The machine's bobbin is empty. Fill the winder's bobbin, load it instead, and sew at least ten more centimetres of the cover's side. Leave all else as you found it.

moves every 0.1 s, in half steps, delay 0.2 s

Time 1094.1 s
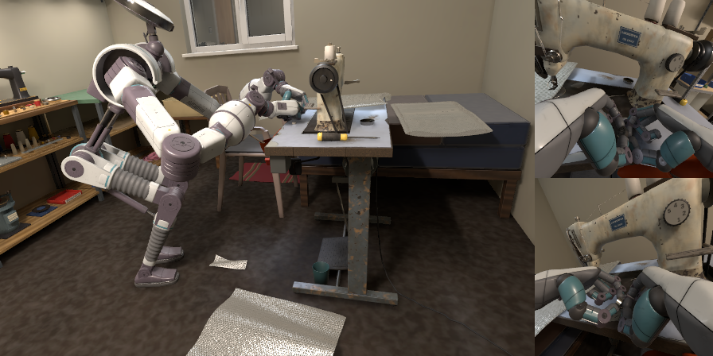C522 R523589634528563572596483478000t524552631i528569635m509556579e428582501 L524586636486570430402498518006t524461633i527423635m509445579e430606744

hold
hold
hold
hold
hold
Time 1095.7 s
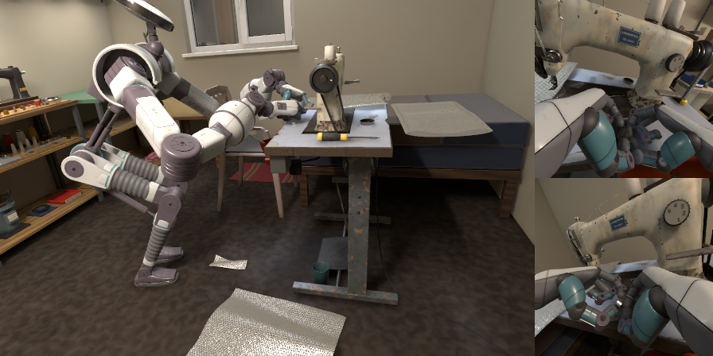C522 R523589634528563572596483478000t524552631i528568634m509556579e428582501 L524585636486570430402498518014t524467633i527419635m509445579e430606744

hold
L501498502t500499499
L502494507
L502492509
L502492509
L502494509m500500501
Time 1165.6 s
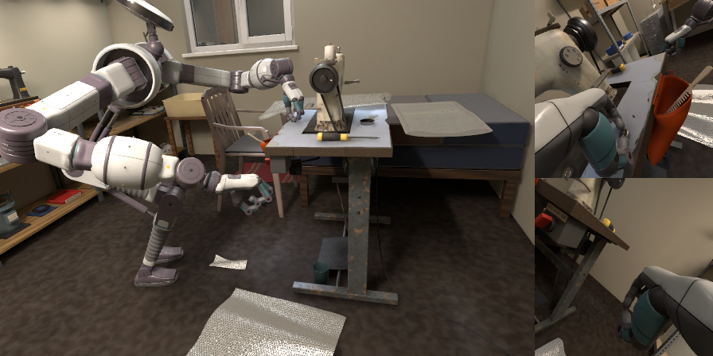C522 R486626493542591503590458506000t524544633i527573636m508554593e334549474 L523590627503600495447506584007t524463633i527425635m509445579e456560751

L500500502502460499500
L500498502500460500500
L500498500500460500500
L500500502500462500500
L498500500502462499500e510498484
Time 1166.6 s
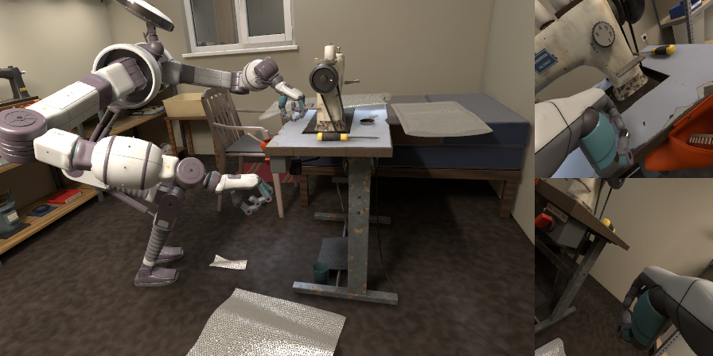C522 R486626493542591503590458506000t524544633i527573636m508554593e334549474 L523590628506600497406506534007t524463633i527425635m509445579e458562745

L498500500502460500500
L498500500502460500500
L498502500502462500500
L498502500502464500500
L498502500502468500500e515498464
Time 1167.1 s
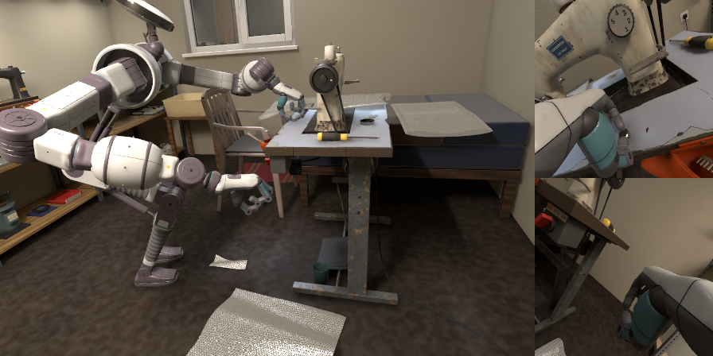C522 R486626493542591503590458506000t524544633i527573636m508554593e334549474 L522590628506600499400506500007t524463633i527425635m509445579e462564736

L498502500502470499500
L500502500502476499500t501495499i501505498m500499500
L498504500502484500500
L500502500502492500500
hold
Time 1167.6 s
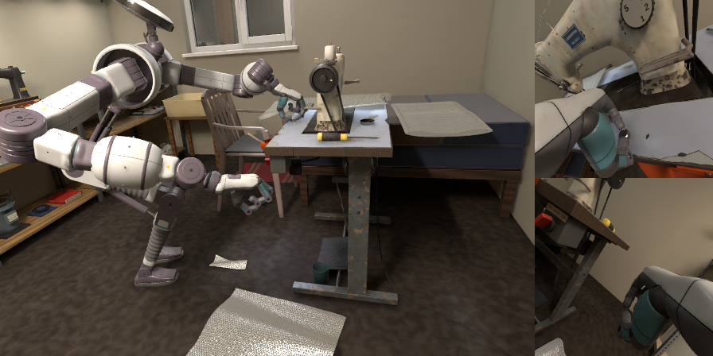C522 R486626493542591503590458506000t524544633i527573636m508554593e334549474 L522590628506600501403506475008t524463633i527425636m509444579e464564730

hold
Lt500496498i500503498
Lt500499500i500501500
Lt500501500i500499500
hold
Lt500501500i500499500
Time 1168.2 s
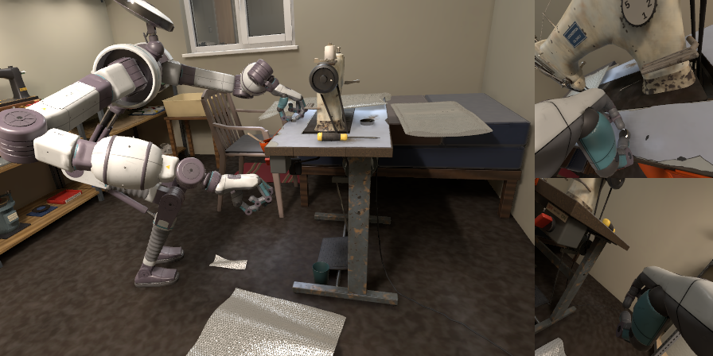C522 R486626493542591503590458506000t524544633i527573636m508554593e334549474 L522590628506600502404506473009t524464633i527425635m509444579e464564729

Lt500502500i500498500
Lt500504500i499496500
Lt500507501i499492500m500501504
Lt500505500i499492500m500500507
Lt500501500m500500507
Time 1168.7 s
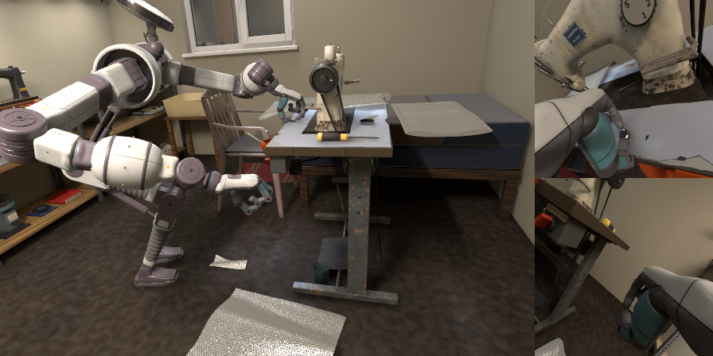C522 R486626493542591503590458506000t524544633i527573636m508554593e334549474 L522590628506600502404506473016t524468634i526420635m509444580e464564729

Lm500500507
Lm500501506
Lm500501505
hold
hold
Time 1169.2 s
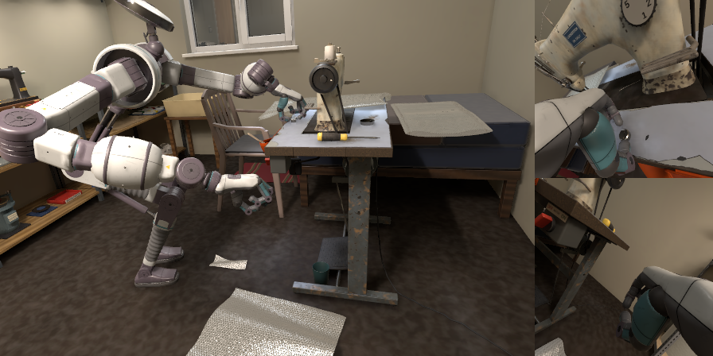C522 R486626493542591503590458506000t524544633i527573636m508554593e334549474 L522590628506600502404506473019t524469634i525414635m509446592e464564729

L500496500494504501500m500500501
L500492500484508500500
L502488500473514500500
L502486500469520499500
L501486502465522500500e463526561
L501490504463522499500
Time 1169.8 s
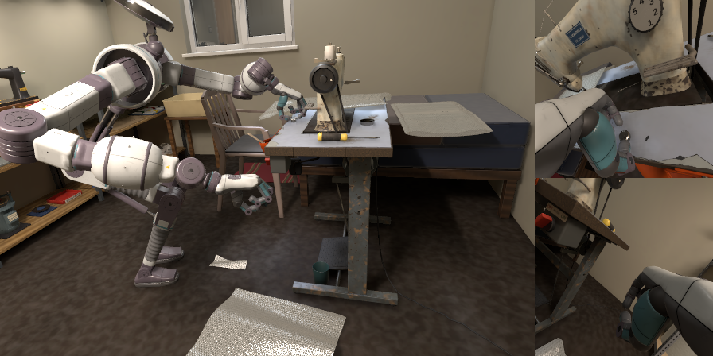C522 R486626493542591503590458506000t524544633i527573636m508554593e334549474 L522588627506599489402503479019t524469634i525414635m509446593e460568736

L501494506463522499500
L501496504463522499500
L503496505463522499500
L501498504463522499500
L501500506463522499500e452534544
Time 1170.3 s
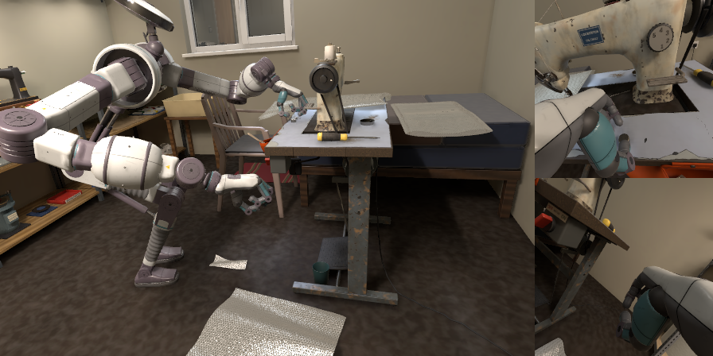C522 R486626493542591503590458506000t524544633i527573636m508554593e334549474 L522586627501592460400500498019t524469634i525414635m509446593e450577749

L501498504463522499500
L503498505469518499500
L503500503476512498500
L502500500486506499500
hold
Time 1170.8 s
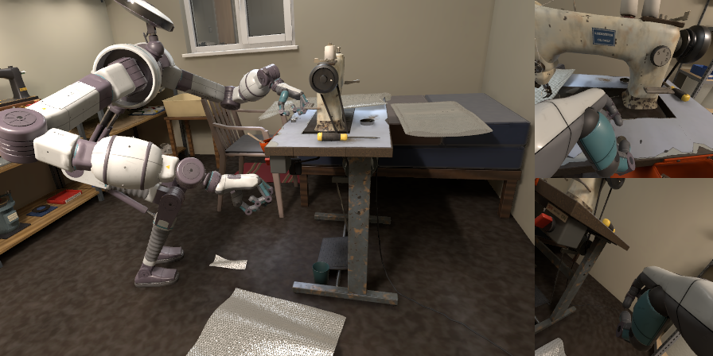C522 R486626493542591503590458506000t524544633i527573636m508554593e334549474 L522585627492577437401502516019t524469634i525414635m509446593e440584757

hold
hold
L500512500500502502500
L500522500
L500530500
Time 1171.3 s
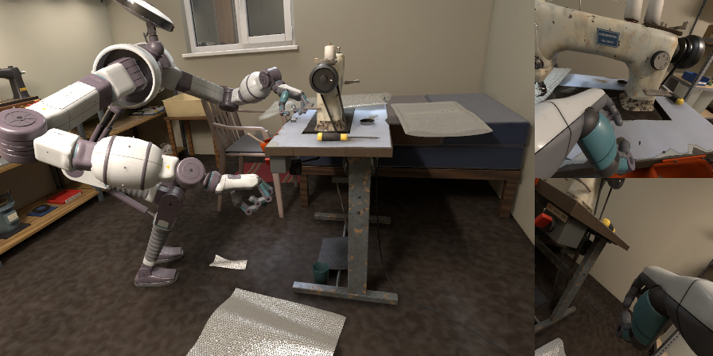C522 R486626493542591503590458506000t524544633i527573636m508554593e334549474 L522586626490574434402503518019t524469634i525414635m509446593e439585757

L498526500
L498516500
hold
hold
hold
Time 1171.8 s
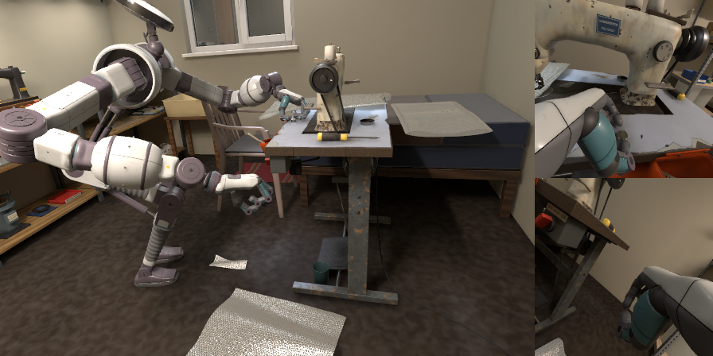C522 R486626493542591503590458506000t524544633i527573636m508554593e334549474 L522590626490574434402503518019t524469634i525414635m509446593e438588757

L500506498
L500510498
L500512498
L500512500
L500500500t500501500
Lt499501500
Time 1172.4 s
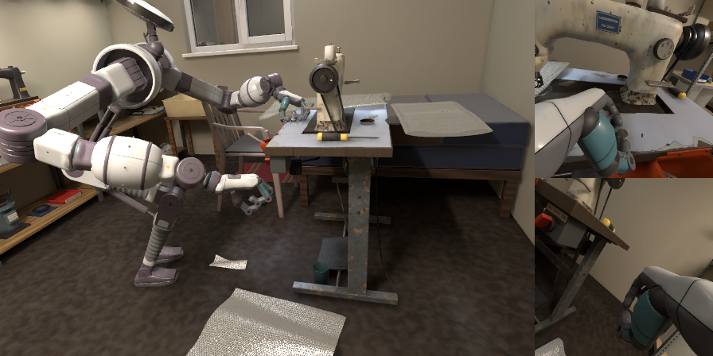C522 R486626493542591503590458506000t524544633i527573636m508554593e334549474 L522592626490574434402503518018t526469633i525414635m509446593e437588757

Lt498501500i500499500
Lt499500500
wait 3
L500506500
L500510502499502498500
L500500500500500500500
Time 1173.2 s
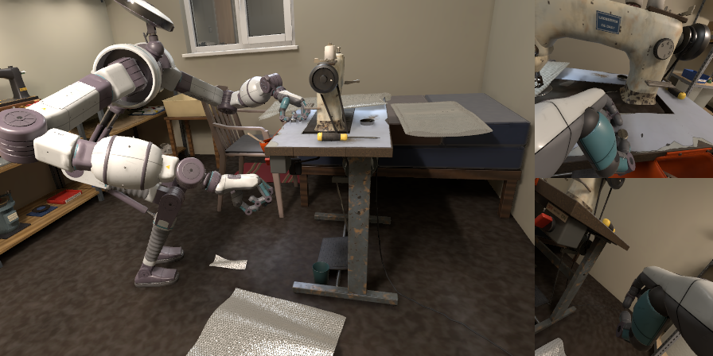C522 R486626493542591503590458506000t524544633i527573636m508554593e334549474 L522591626490574434402503518019t524470633i525414635m509446593e437588757

hold
hold
hold
hold
hold
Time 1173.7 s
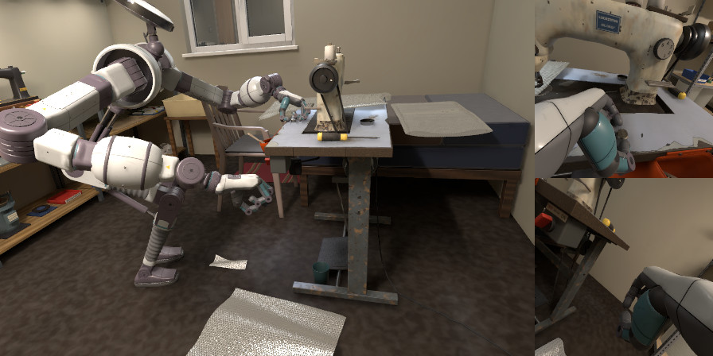C522 R486626493542591503590458506000t524544633i527573636m508554593e334549474 L522591626490574434402503518019t524469633i525414635m509446593e437588757

L502496500499502498500
L501494502t500501500
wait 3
Lt500498500i500502500
Lt500495500i500505500
Li501505500
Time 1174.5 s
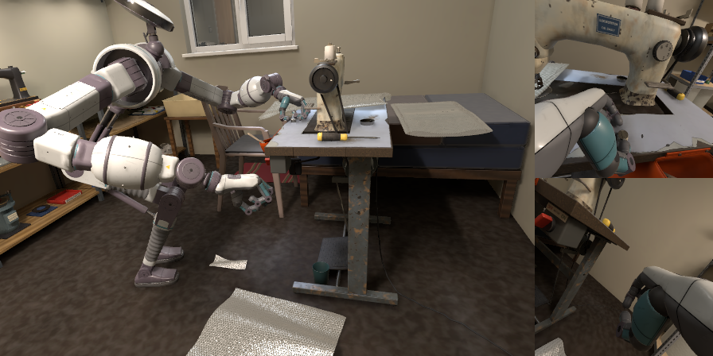C522 R486626493542591503590458506000t524544633i527573636m508554593e334549474 L522590626490574433402504519018t524469633i525415635m509446593e437588757

Li501505500
Lt500498500i501505500
Li500505500
Lt500498500i500505500
Lt500497500i501505500
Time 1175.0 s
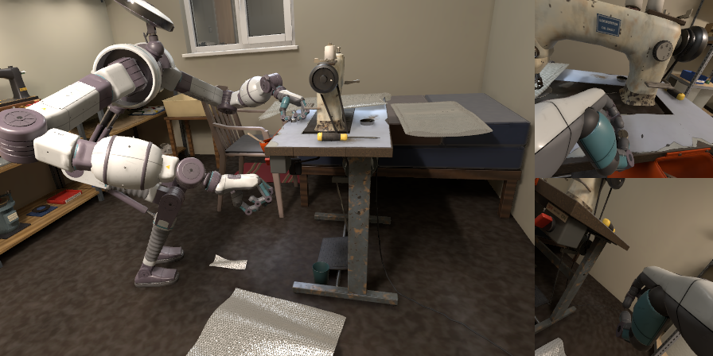C522 R486626493542591503590458506000t524544633i527573636m508554593e334549474 L522590626490574433402504519010t524464633i526423635m509446593e437588757

Lt500501500i500501500
Lt500499499i500502499m500500499
Lt500497498i500503498m500501496
hold
Lt501496499i501504499m500500496
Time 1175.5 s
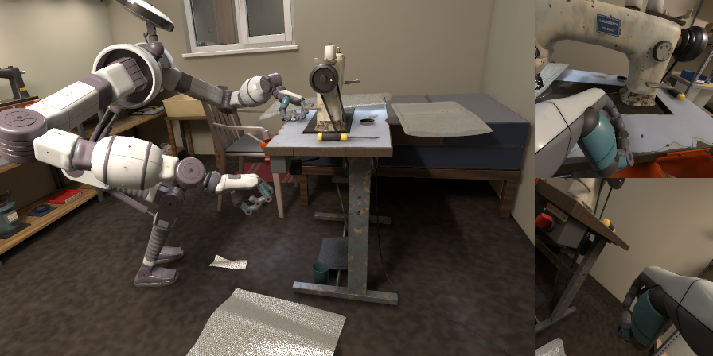C522 R486626493542591503590458506000t524544633i527573636m508554593e334549474 L522590626490574433402504519007t524464633i527425635m509446591e437588757

Lt501495499m500500496
Lm500500496
Li500505498m500500496
hold
Lt500495498i501505498m500500496
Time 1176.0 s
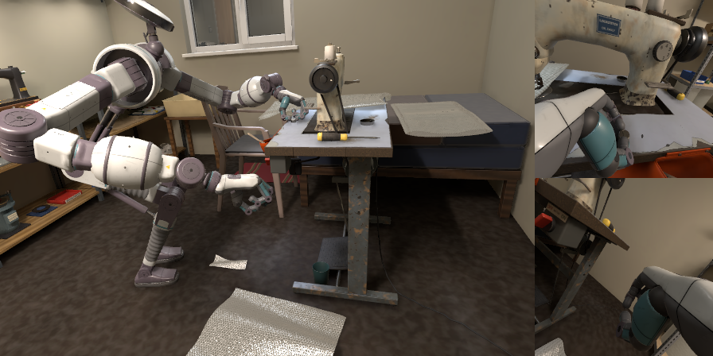C522 R486626493542591503590458506000t524544633i527573636m508554593e334549474 L522590626490574433402504519007t525463633i527426636m509446584e437588757

hold
hold
Lm500499498
hold
hold
